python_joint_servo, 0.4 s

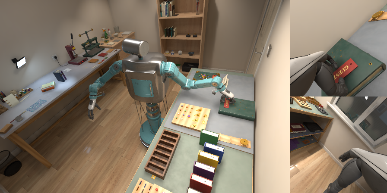R joints 25 54 -12 124 43 -86 34, 464 -326 128, 0 0 -100, 100 0 0, 96, tips 15 -12 123, 21 106 124, 4 106 125. L joints -24 17 88 106 26 -80 12, 17 716 53, 0 4 -100, -10 -99 -4, 20, tips 17 -22 107, 17 -70 108, 6 -45 63. Torso joints 329. Base. Camera 1102 554 1014, -67 -38 -63, -37 92 -15
right.servo_j([0.429, 0.935, -0.213, 2.172, 0.746, -1.498, 0.593])
right.gripper.move(0.096)
right.move_thumb(0.015, -0.012, 0.123)
right.move_index(0.021, 0.106, 0.124)
right.move_middle(0.004, 0.106, 0.125)
left.servo_j([-0.412, 0.305, 1.544, 1.850, 0.450, -1.390, 0.212])
left.gripper.move(0.020)
left.move_thumb(0.017, -0.022, 0.107)
left.move_index(0.017, -0.070, 0.108)
left.move_middle(0.006, -0.045, 0.063)
torso.move(0.329)
base.move(0.000, 0.000, 0.000)

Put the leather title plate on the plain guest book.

left.servo_j([-0.408, 0.299, 1.538, 1.842, 0.446, -1.375, 0.208])
left.gripper.move(0.005)
left.move_thumb(0.017, -0.027, 0.105)
left.move_index(0.017, -0.065, 0.106)
